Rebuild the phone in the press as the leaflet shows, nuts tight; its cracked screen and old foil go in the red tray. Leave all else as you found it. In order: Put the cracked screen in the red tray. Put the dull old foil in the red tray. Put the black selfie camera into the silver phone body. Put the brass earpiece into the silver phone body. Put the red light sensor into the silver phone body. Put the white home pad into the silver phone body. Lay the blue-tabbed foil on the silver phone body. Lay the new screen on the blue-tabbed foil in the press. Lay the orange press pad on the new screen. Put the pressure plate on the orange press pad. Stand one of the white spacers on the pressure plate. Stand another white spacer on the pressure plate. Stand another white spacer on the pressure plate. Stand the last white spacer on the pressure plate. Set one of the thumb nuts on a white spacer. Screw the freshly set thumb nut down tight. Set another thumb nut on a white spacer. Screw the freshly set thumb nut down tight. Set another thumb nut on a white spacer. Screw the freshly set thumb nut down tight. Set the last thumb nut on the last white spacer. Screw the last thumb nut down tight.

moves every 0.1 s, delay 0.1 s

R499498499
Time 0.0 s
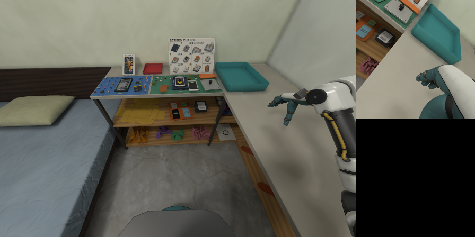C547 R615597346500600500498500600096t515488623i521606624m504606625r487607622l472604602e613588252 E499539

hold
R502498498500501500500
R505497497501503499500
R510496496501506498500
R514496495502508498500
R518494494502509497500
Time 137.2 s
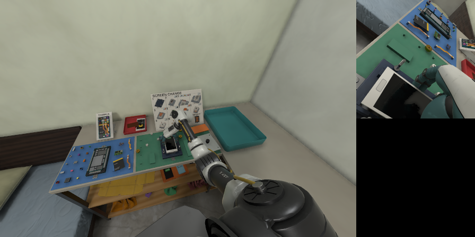C541 R487664374499600500403499477068t515505624i524588625m506588625r490542558l479541552e532619307 E468540

hold
R500501499502500502500
R500504499504500503500
R500505499
R499504499
hold
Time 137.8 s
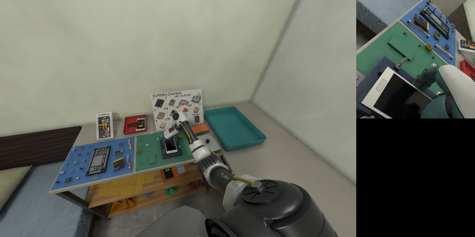C541 R487666375497600503403498477068t515505624i524588625m506588625r490542558l479541552e533620306 E468540

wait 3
Rt501509500i499496500r499501499
hold
Rt501506500i499497500m500497499
Rt500502500i500499500m500499500r501500500
Rt500499500i501501500m500501500
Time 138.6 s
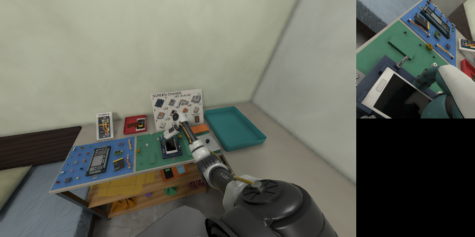C541 R487667375497600503403498477068t516504624i523588625m506588625r490542557l478541552e533620306 E468540

Rt500497500i501504500m500504500
Rt500495500i500506500m500505500r500499500
Rt500494500i500506500m500506500r500499504l500498502
Rt500496500l501498503
Rt500499500l500499505
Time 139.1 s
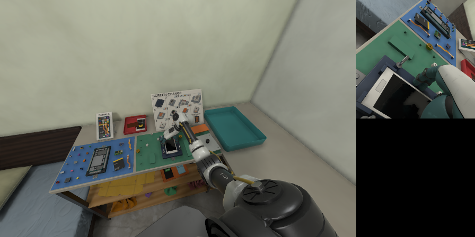C541 R487667375497600503403498477081t515498624i524594625m506594625r491541559l479540553e533620306 E468540

Rr499500502l500500504
R500494499r499500502l500500503
R500490499
R500486499r500500502l500500502
R500486498r500500502
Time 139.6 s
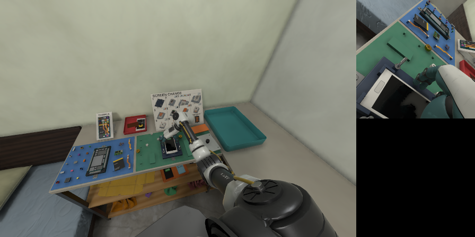C541 R487665375497600503403498477082t515498624i524595625m506595625r490541563l479539558e533620306 E468540

R500490499r500500502
hold
R500498499r500499501l501500500
Rr500499501
R500497498i500501500m500501500
R500489499
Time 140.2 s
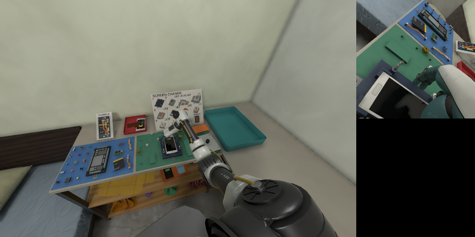C541 R487662375497600503403498477082t515498624i524595625m506595625r490540566l479539560e534620306 E468540

R502480501500501500500
R514476510500511500500
R529477519499522500500
R541486527499530501500
R546494531499535501500
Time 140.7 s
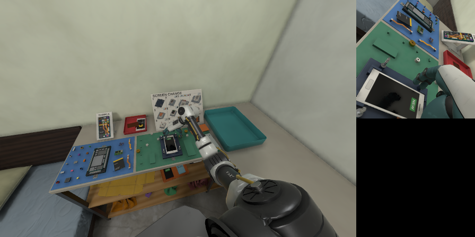C541 R495653380498600503400498497083t515498624i524596625m506596625r490540566l479539560e541618308 E468540

R548500532500537501500
R547500533500537501500
R546500532500536501500
R547501532500536501500
R548502533500537500500
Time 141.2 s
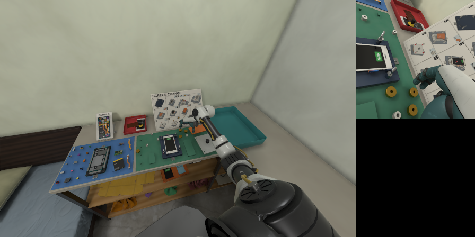C541 R519654398497600503419496558083t515498624i524596625m506596625r490540566l479539560e558615307 E468540

R548504533500537500500
R543509530501534500500
R537516525501529500500
R523521515501519500500
R508520505
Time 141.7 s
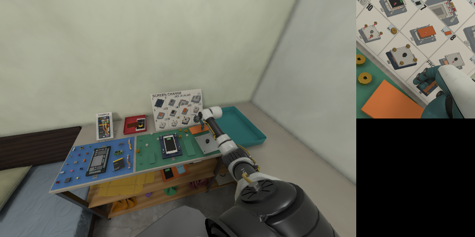C541 R542659413498600504464495593083t515498624i524596625m506596625r490540566l479539560e560612309 E468540

R500513499
hold
hold
hold
hold
hold
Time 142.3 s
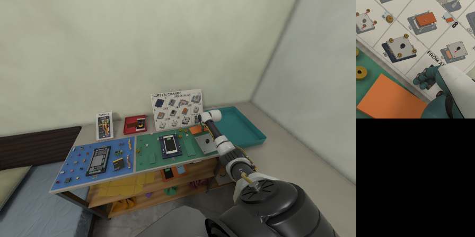C541 R542664414498600505467495594083t515498624i524596625m506596625r490540566l479539560e557613309 E468540

R499505498
R499511498
R499514498500499500500
R499511499
R499507498
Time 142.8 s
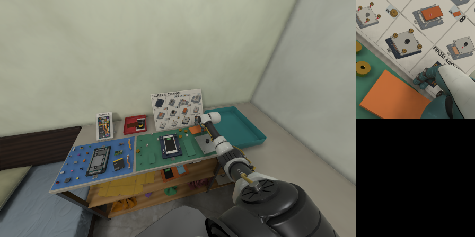C541 R542669414498600504466495594083t515498624i524596625m506596625r490540566l479539560e555614309 E468540

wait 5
R499497499
hold
hold
hold
Rt500507500i500495500m500495500
hold
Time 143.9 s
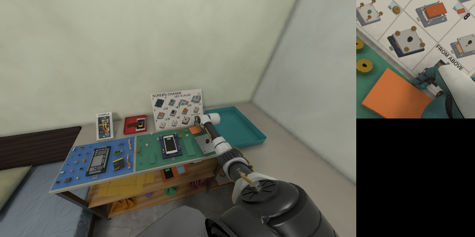C541 R542670414498600505466495594083t515498624i524596625m506596625r490540566l479539560e554614309 E468540

Rt500507500i500495500m500495500
Rt500506500i500495500m500495500
Rt500506500i500495500m500495500
Rt500502500i499500500m501500500
R500497498t500506500i500499500m500499500
Rt500511500i499496500m500497499r500500497l500500497
Rt500513500i500494500m500494499
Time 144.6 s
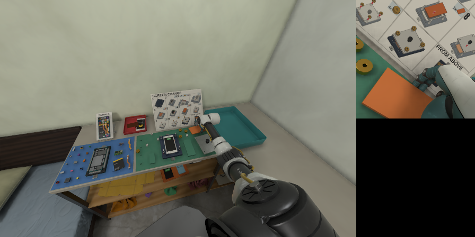C541 R542670413498600505466495594070t515505624i524590625m507590625r490540566l479539560e554614309 E468540

Rr500500497l501500497
Rt501513500i500493500m500493500r500500497l501501497
hold
Rr500500497l500500498
Rr500501497l500500498
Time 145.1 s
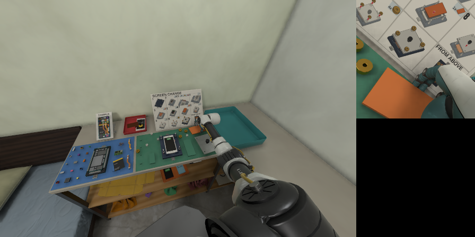C541 R542670413498600505466495594068t515507624i524589625m506589625r490540561l479540555e555614309 E468540

hold
R500495499
R500490498r500501498l500501498
R498479498
R497468496500498500500
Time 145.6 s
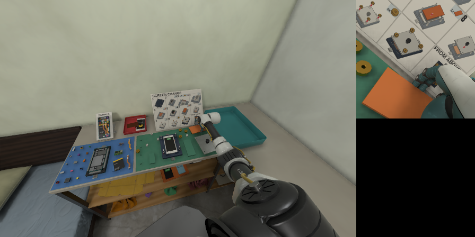C541 R542668413498600505466495594068t515506624i524589625m506589625r490541558l479541552e555614309 E468540

R488461490500491500500r499501499l500501499
R475462480500480500500
R463470472500472500500
R456477468500467500500
R454482466500465500500
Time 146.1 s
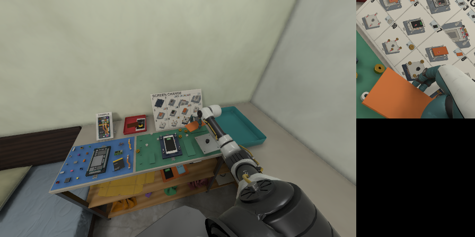C541 R531652405497600504440495580068t515506624i524589625m506589625r490542556l478542551e562613307 E468540

R454484466499464500500
R454484466499464501500
R453485466499464501500
R452485466500464501500
R452486466500465500500
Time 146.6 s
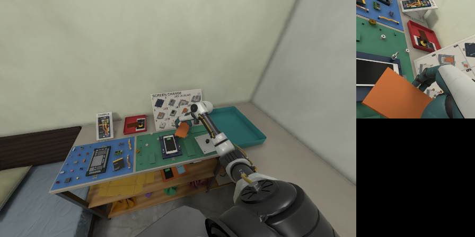C541 R507645388496600502405495529068t515506624i524589625m506589625r490542556l478542551e557614308 E468540

R455495468499466500500
R458510470499468500500
R468527477499476501500
R483540487500487501500
R495542495
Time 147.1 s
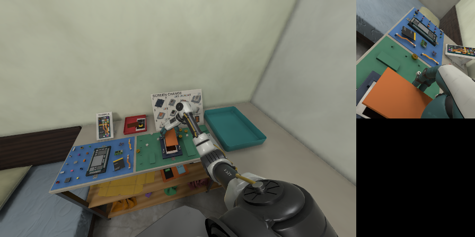C541 R488651375495600499402495479068t515506624i524589625m506589625r490542556l478542551e538616310 E468540

R500533498
R500519498
hold
hold
hold
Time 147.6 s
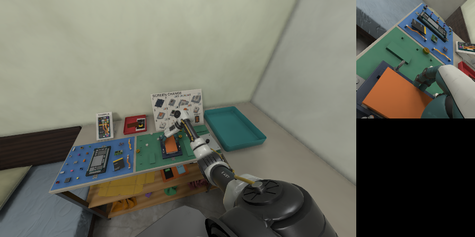C541 R487663374495600499403495477068t515506624i524589625m506589625r490542556l478542551e534619307 E468540

R500498499
R500500499501500500500
R500502500503500501500
R499503500503500502500
R500504499502500501500
R500503498
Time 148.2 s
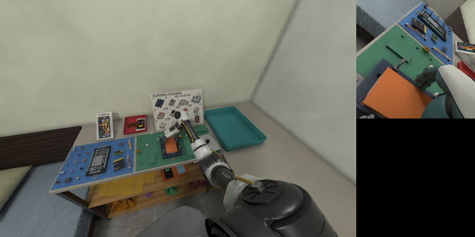C541 R487664375494600502403494477068t515506624i524589625m506589625r490542556l478542551e535619307 E468540

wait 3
Rt501507500i500497500m500497500
Rt501500500i500499500m500499500
Rt500498500i500502500m500502500
Rt500496500i500504500m500504500
Rt499493500i500507500m500507500r500500502l500499501
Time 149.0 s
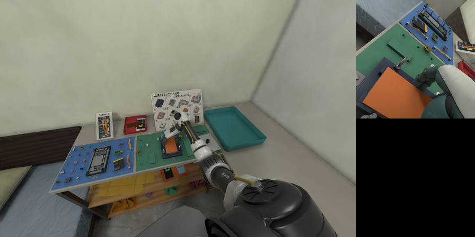C541 R487666375494600502403494477071t516504624i524590625m506590625r490542556l478542551e535620306 E468540

Ri500504500m500505500r500499504l500500503
Rt499496500m500502500l500499504
Rr500499506l501497504
R500496499t500501500l501498505
R500492499r500499505
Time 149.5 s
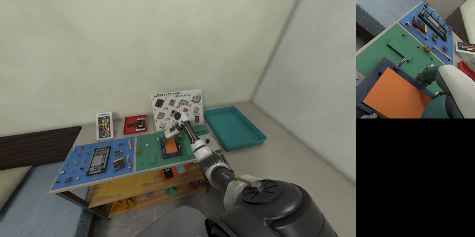C541 R487666375494600502403494477082t515498624i524595625m507595625r490541562l478539556e535620306 E468540

R499488499r500500502
R499486499r500500502l501500502
R500488499
R500493499
hold
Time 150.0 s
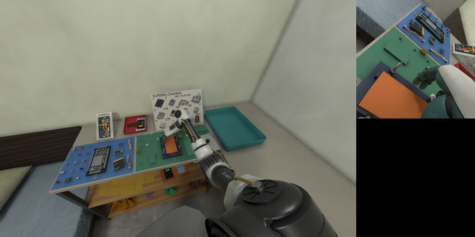C541 R487661375494600502403494477081t515499624i524595625m507595625r490540566l479539560e536619307 E468540

hold
hold
R507497499500506500500t500506500i500493500m500494500
R516497499500514500500t500512500i500487500m500488500
R530498500500524499500t500512500i500487500m500488500
R540497501500532499500t500512500i500487500m500488500
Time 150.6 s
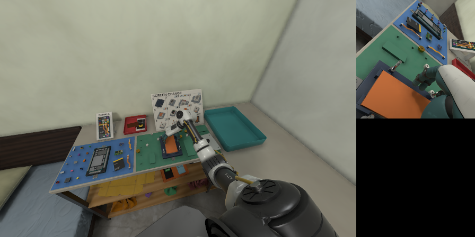C541 R491661375494600503401494486070t515504624i524589625m506590626r490541566l479539560e541620305 E468540

R545496502499536499500t500511500i500488500m500488500
R547496502499538499500t500510500i500495500m500489500
R546496502499538499500t500507500i500495500m500494500
R546496502499538499500t500502500m500497500
R546496502499538500500t500499500i499499500
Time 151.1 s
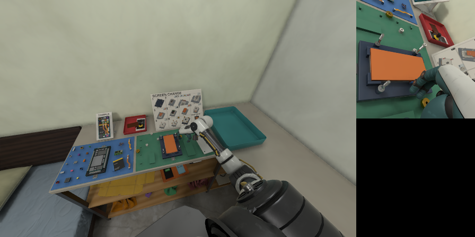C541 R513660376498600504411497546039t515520624i524574625m506573626r490541566l479539560e567621293 E468540

R546497502499538500500t500504499i499497500m500496499r500500499l500500499
R546497502499539500500t500499500i499500500m500499500r501500500l500500499
R546496503498539500500t500504499i500498499m500498499r500500499
R545496503498538500500t500500501i501500500m500501500r500500501l500500501
R542497503499536500500m500501500l500500501
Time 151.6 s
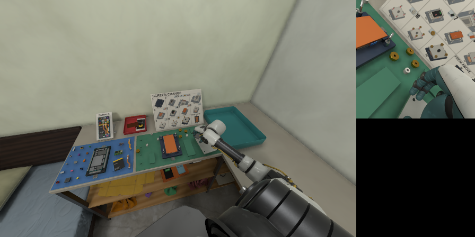C541 R537658378500600502460498592034t515522624i523571625m506570625r490541566l479539559e587612285 E468540

R533498502499528500500
R523498501499520500500
R512498500500511500500
hold
hold
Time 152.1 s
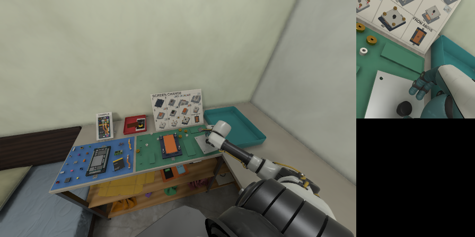C541 R552658379500600500503500600034t515522625i524571625m506571625r490540567l479539560e593606284 E468540

hold
hold
hold
R499500500
hold
R498499500
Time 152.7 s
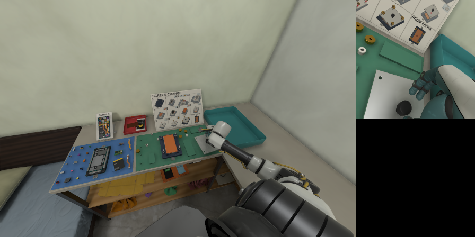C541 R552658379500600500503500600034t515522625i524571625m506571625r490540567l479539560e593607284 E468540

hold
hold
R499506500
R499513500
R498515500
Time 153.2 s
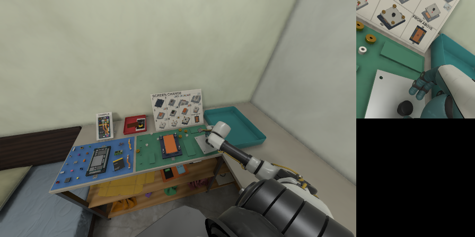C541 R552660379500600500503500600034t515522625i524571625m506571625r490540567l479539560e591608283 E468540

R498512500
R499507500
hold
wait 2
Rt500507499i499495500m500495500
hold
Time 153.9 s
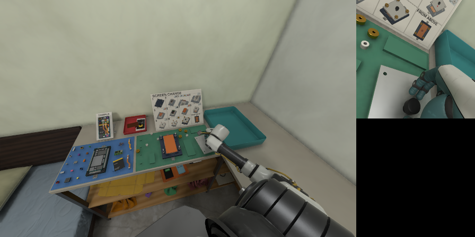C541 R552665379500600500503500600034t515522625i524571625m506571625r490540567l479539560e587613282 E468540

Rm500495500
Rt500499500i500495500m500495500
Rt500499500m500495500
Ri500495500m500495500
Ri500495500m500498500
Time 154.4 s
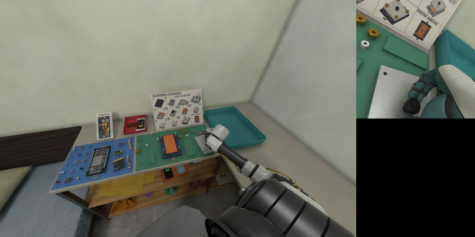C541 R552665379500600500503500600023t515526624i523564625m506564625r490540567l479539560e587613282 E468540

Ri500495500m500501500
Rt501506499i500498499m500497499r500500499l500500499
Rt501516496i499494498m499492497r500500497l500500498
Rt501517496i499493497l501500497
Rt501518495i498491497m499491496r500500497
Rt502519494m500491496r500500497l501501497
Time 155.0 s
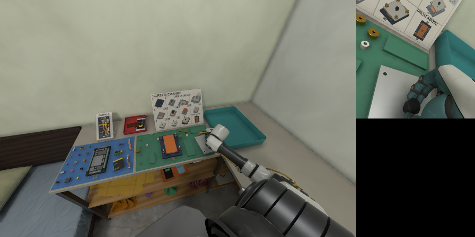C541 R552665379500600500503500600018t515528624i524561625m506562625r490540564l479539558e587613282 E468540

Rt502520494i498490497m500489496r500500497
Rr500500497l501501498
Rr500500497l500500498
hold
R499495499t502521493i498489496r500501497l500500498
R499491499
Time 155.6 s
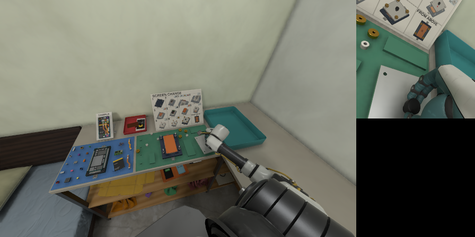C541 R552664379500600501503499600018t515528624i523561625m506561625r490540559l479540554e587613282 E468540

R497480499t502523493i498488496m499488495r500501498l500501498
R494465500500500500500t502526491i498487495m499487494r500501498
R483459499t502528490i498486495m499486493
R465464497500501500500r499501499l500501499
R449474496500503500500r499501499
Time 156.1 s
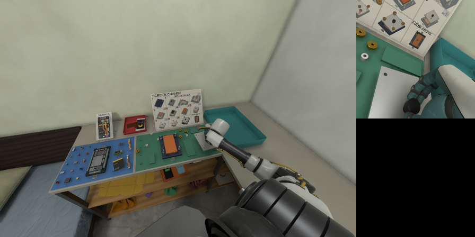C541 R547653379500600500503500600017t515529624i523561625m505561626r490542556l478541551e591608284 E468540

R442484497500503500500
R441491497500503500500
R441494496
R441494495500502500500
R442493495500503500500
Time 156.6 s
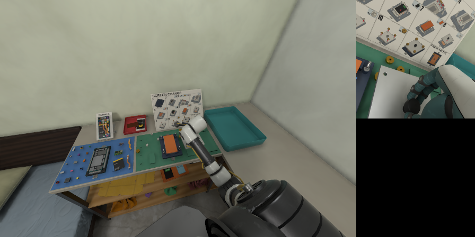C541 R519648377500600500508500600017t514529624i524561625m505561626r490543556l478542551e553630286 E468540

R443493495501503500500
R446494495501503500500
R456496496
R470499497
R484501498500501500500
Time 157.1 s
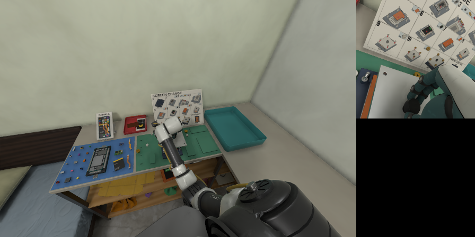C541 R493647376500600500512500599017t514529624i524561625m505561626r490543556l478542551e518631283 E468540

hold
hold
hold
hold
hold
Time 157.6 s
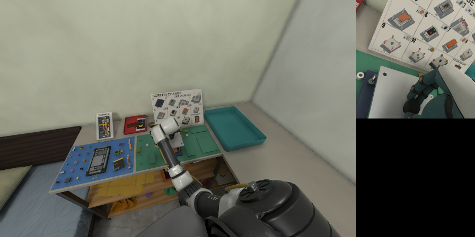C541 R491648376500600500513500599017t514529624i524561625m505561626r490543556l478542551e514631282 E468540

R500496498
hold
R500495498
hold
hold
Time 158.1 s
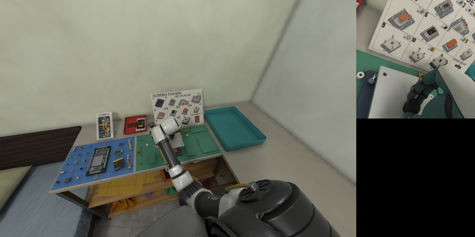C541 R491648376500600500513500599017t514529624i524561625m505561626r490543556l478542551e514631282 E468540

R495497498501500500500
R490498497501501499500
R490500496501501499500
R493502497
R497504498
